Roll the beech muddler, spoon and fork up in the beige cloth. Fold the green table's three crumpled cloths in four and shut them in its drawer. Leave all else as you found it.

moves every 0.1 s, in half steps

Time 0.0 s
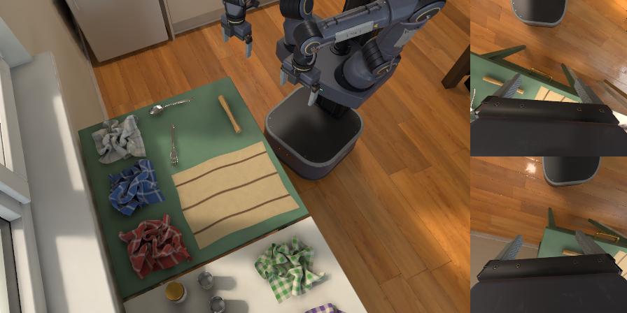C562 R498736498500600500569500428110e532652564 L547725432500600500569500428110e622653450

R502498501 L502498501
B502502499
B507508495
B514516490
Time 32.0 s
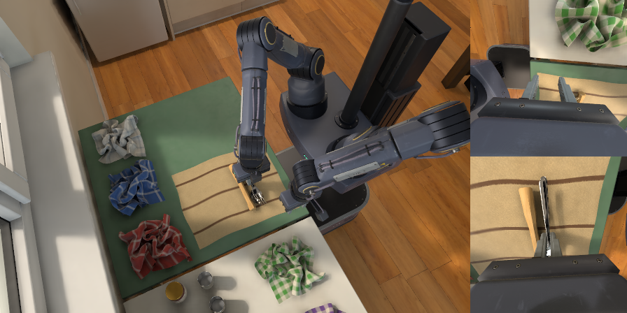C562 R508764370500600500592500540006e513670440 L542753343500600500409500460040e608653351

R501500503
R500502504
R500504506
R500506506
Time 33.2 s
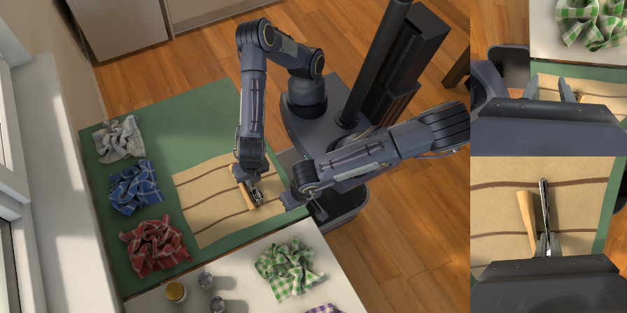C562 R507767371500600500592500540007e512671440 L542754343500600500409500460040e608653351

hold
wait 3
R502498501500500500514
R499498502500500500509
hold
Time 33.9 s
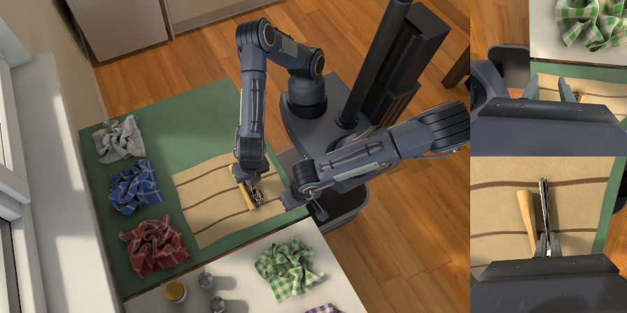C562 R507767371500600500592500540013e512671440 L542753343500600500409500460040e608653351

R501498503
hold
hold
hold
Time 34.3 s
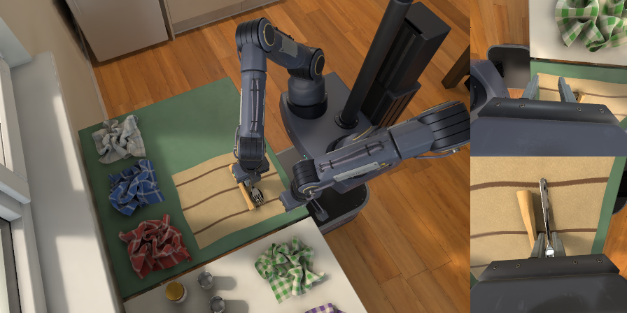C562 R508767371500600500592500540016e512671440 L542753343500600500409500460040e608653351

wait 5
R499500502
hold
hold
R501498503
hold
R501494503
R501488503
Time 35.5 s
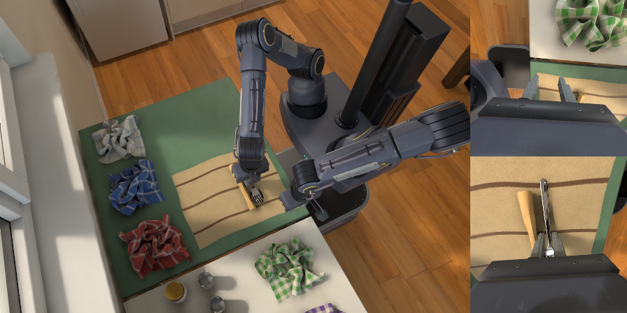C562 R507767371500600500592500540016e512671440 L542753343500600500409500460040e608653351

R501480503
R501472503 L500500504
R501468503 L499500508
R502468505500500500509 L497502512
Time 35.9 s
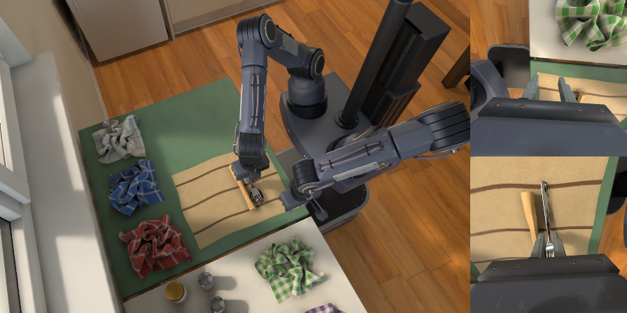C562 R507761371500600500592500540016e513669442 L542754343500600500409500460040e608653351

R508476523 L495504517
R515486543500500500522 L493506523500500500503
R524492568 L489510528
R530494581 L487514531
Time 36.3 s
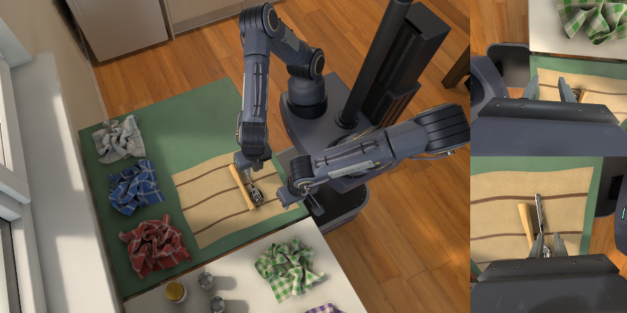C562 R510758379500600500592500540028e515664449 L540755347500600500408500460043e605654349

R531502582 L486522535500500500495
R529512572 L487526538
R526526563 L484532539
R521538550 L486536535499500502506
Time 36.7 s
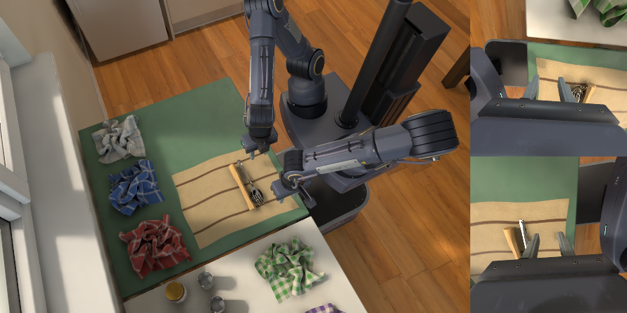C562 R515760394500600500592500540038e519659460 L537760354500600500408500460038e598655347

R515538532 L490536524
R507530514 L498530510
R503524503 L501522503
R502518501 L501516503
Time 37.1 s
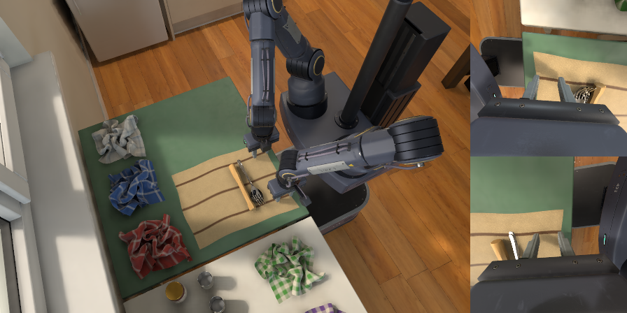C562 R517767399500600500592500540038e518660460 L535767358500600500409500460038e592657345

R502510501 L501510503500500500500
R502506501 L502506501
hold
hold
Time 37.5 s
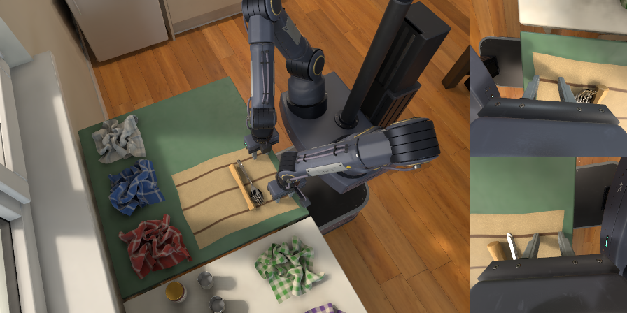C562 R517770399500600501592500540038e517660458 L535770358500600500409500460038e591657344

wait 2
R500502500 L501502503
R502504501 L501504503
R501504503 L502504501
R501504503
hold
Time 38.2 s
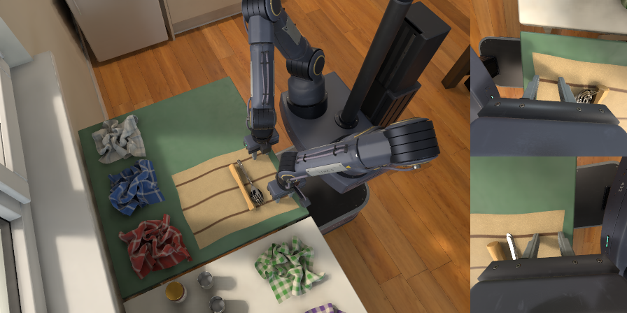C562 R517770399500600500592500540038e517660458 L535770358500600500409500460038e590657344

hold
hold
R501506503500500500496 L502504501500500500495
R501504503
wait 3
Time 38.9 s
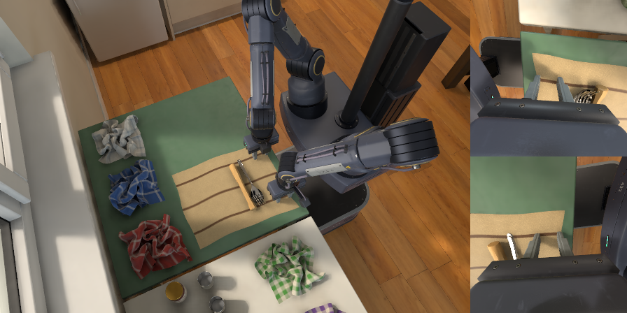C562 R517770399500600500592500540034e517660458 L535770358500600500408500460034e590658344

L500502500
R501504503500500500495 L500502500499500502495
hold
L501504503500500500500
